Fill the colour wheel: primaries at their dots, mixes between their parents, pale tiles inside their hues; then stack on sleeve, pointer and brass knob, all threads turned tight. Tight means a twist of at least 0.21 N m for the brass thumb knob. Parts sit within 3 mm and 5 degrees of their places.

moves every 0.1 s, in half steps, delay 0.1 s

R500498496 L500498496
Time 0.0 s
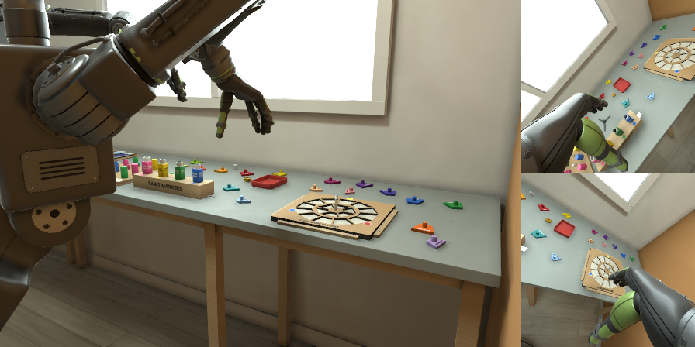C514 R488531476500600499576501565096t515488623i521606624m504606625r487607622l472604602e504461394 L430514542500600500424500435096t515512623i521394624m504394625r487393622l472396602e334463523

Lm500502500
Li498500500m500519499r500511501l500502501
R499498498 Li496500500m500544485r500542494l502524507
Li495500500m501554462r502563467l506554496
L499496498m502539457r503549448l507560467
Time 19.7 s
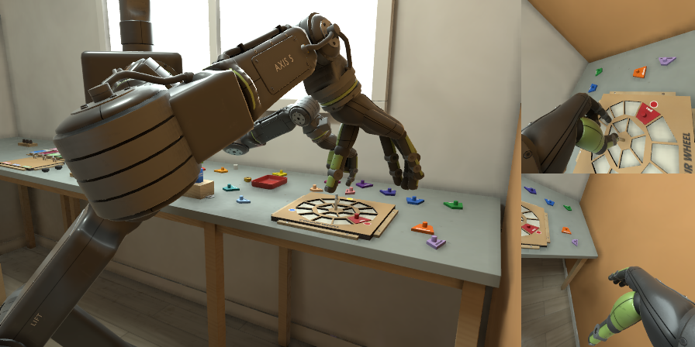C514 R539540392500600501597500525096t515488623i521606624m504606625r487607622l472604602e473515326 L554570512501600500403501476012t515472625i515434626m507456569r490459561l479461556e480547556

L441496624501458502500m500500502r500501503
L440500622501458502500m499500502l500500502
L441498619501460502500r500499502e427484553
L443498615500460500500m500500502l501500502e426480549
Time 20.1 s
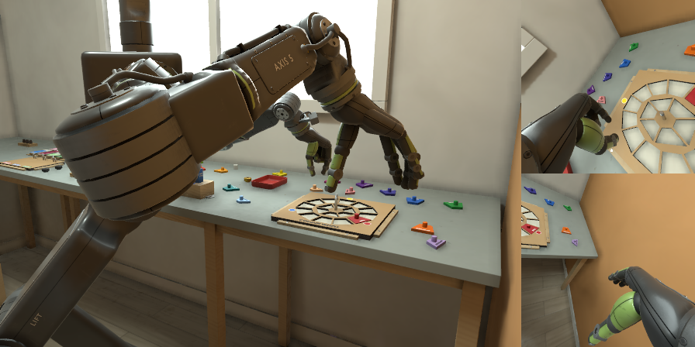C514 R539540392500600500597500525096t515488623i521606624m504606625r487607622l472604602e473515326 L542569538501600500415500447013t515473625i515434626m506456572r490461564l478461558e465546569

L446498609500462500500e431478541
L453502593501468502500l500500501
L462506576501474502500m500501501
L473518556501482502500
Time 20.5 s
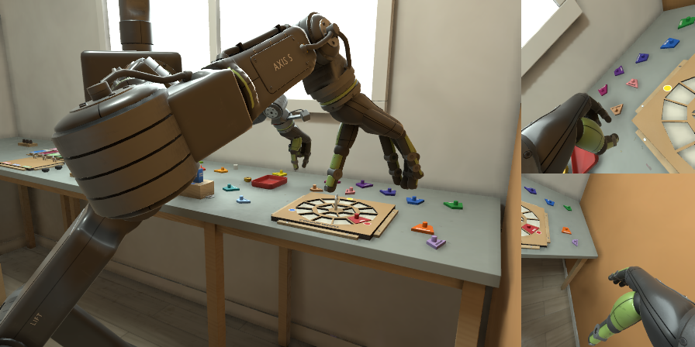C514 R539540392500600500597500525096t515488623i521606624m504606625r487607622l472604602e473515326 L531569560500600500431500427013t515473625i515434626m507456573r490460566l479461560e450541578

L482530536500488500500
L491526517
L497516507
L498506501
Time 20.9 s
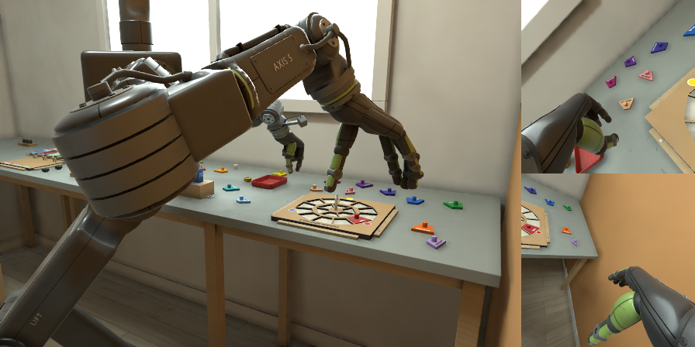C514 R539540392500600500597500525096t515488623i521606624m504606625r487607622l472604602e473515326 L528574567500600500437500422013t515473625i515434626m506457574r490460566l478461560e444541580

hold
hold
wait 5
L500500500 B503497500
B511489499
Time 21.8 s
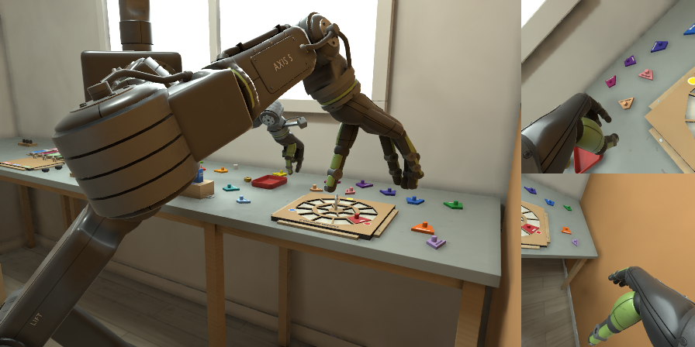C514 R539540392500600500597500525096t515488623i521606624m504606625r487607622l472604602e473515326 L528575567500600500437500422013t515473625i515434626m506457574r490460566l478461560e443541580

B519480498
B522476498
L509498492 B518481499
hold
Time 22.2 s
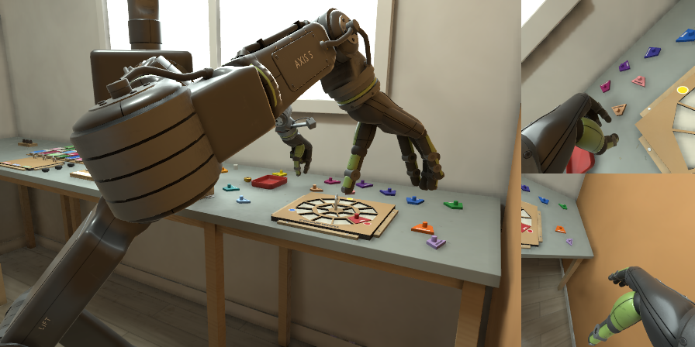C514 R547540387500600500597500525096t515488623i521606624m504606625r487607622l472604602e480515321 L536575562500600500437500423013t515473625i515434626m506457574r490460566l478461560e453541575

hold
L484498512499498498500
hold
hold
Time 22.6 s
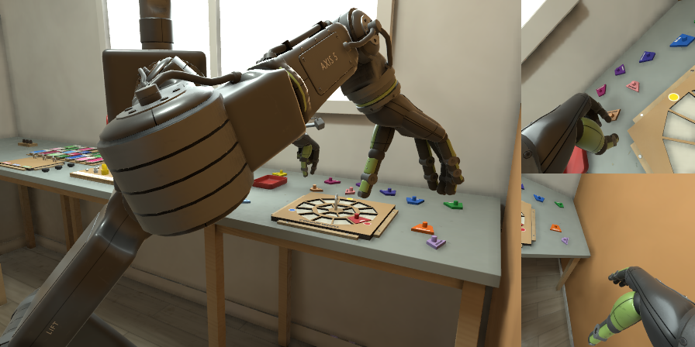C514 R549540385500600500597499525096t515488623i521606624m504606625r487607622l472604602e483515319 L538575560500600500437500422013t515473625i515434626m506457574r490460566l478461560e454541574

hold
hold
hold
hold
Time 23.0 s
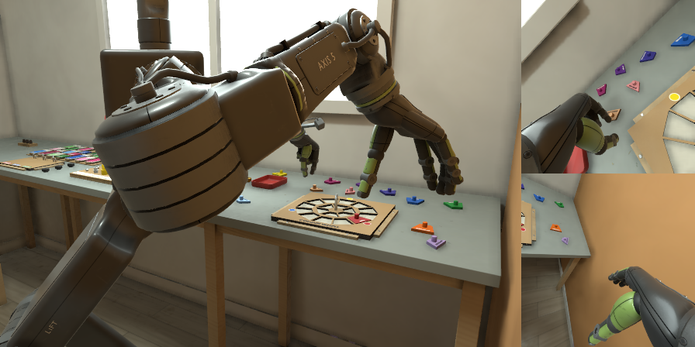C514 R550540385500600500597500525096t515488623i521606624m504606625r487607622l472604602e483515320 L539575560500600500437500422013t515473625i515434626m506457574r490460566l478461560e455541574

L492498519500496500500
L489498539500490500500
L480500572500480500500
L473500600500470500500
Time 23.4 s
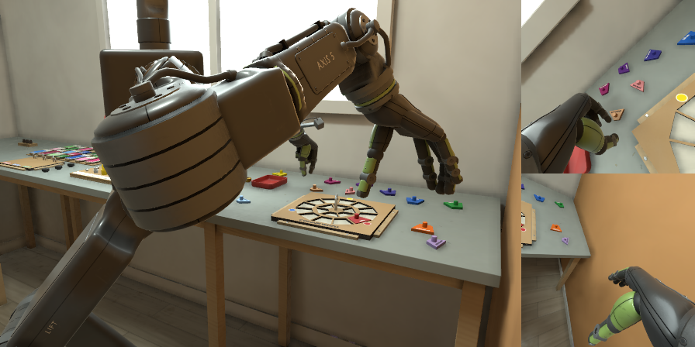C514 R550540385500600500597500525096t515488623i521606624m504606625r487607622l472604602e483515320 L538575564500600500440500420013t515473625i515434626m506457574r490460566l478461560e454541574

L467498620500466500500
L463500629500464500500
L464504631499462498500
L465508633500462500500e482478509
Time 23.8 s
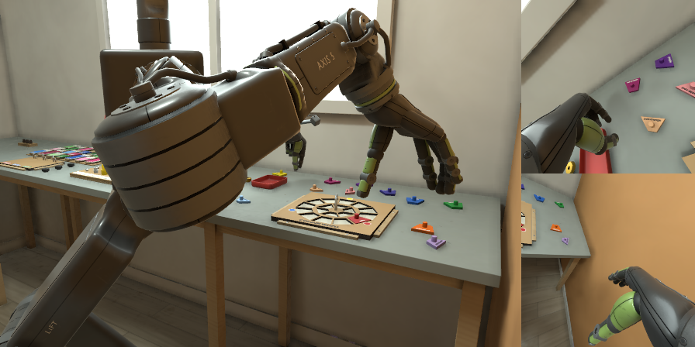C514 R550540385500600500597500525096t515488623i521606624m504606625r487607622l472604602e483515320 L532575588500600500461500408013t515473625i515434626m506457574r490460566l478461560e446536577

L466512627502464499500
L467516620502466499500
L471520604500470500500
L478516583502476499500
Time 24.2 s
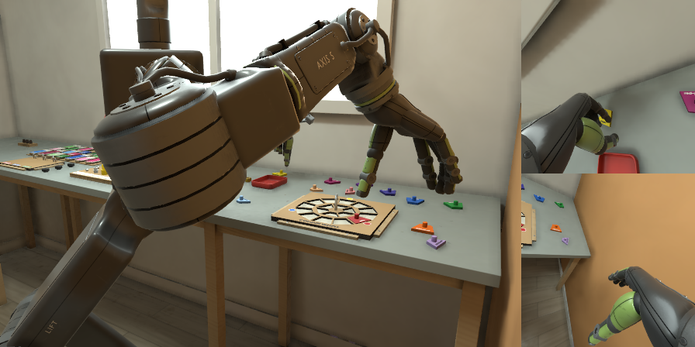C514 R550540385500600500597500525096t515488623i521606624m504606625r487607622l472604602e483515319 L524578616500600499487499401013t515473625i515434626m506457574r490460566l478461560e444533578

L486514559503484501500
L491510536503490501500
L496506516502494499500
L497500507
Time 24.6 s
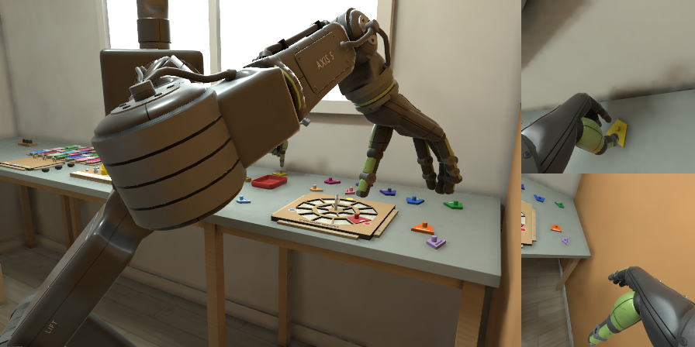C514 R550540385500600500597500525096t515488623i521606624m504606625r487607622l472604602e483515320 L520582630500600499501499400013t515473625i515434626m506457574r490460566l478461560e448534578

hold
hold
hold
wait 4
L499508498
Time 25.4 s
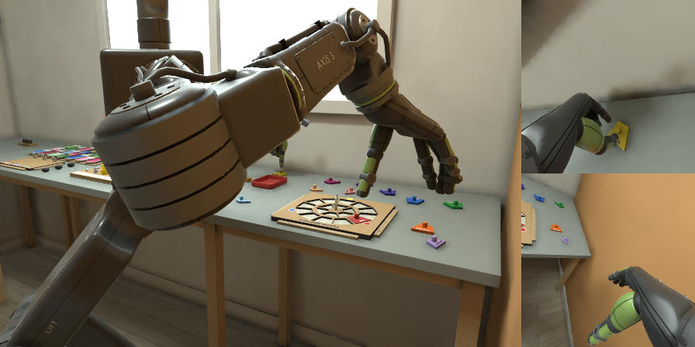C514 R550540385500600500597500525096t515488623i521606624m504606625r487607622l472604602e483515320 L520582631501600500502500400013t515473625i515434626m506457574r490460566l478461560e448534578

L496520498499498503500
L498528497
L499526498500500500500t500494500i500506500
L499520498
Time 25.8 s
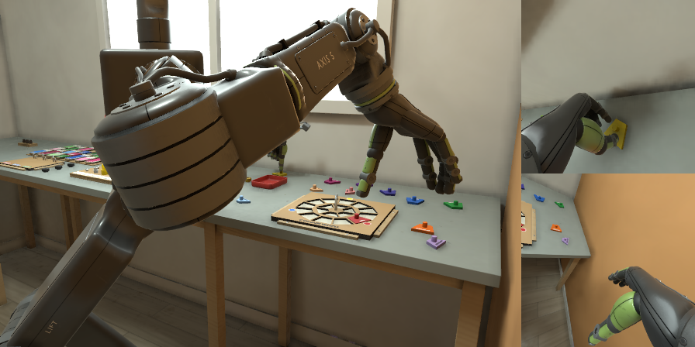C514 R550540385500600500597500525096t515488623i521606624m504606625r487607622l472604602e483515320 L520587631499600500503500400012t515473625i515434626m506457574r490460566l478461560e449536577

L497510499t500494500i501507500
L499504498t500494500i501507500
Lt500494500i501507500
Lt500499499i501506499
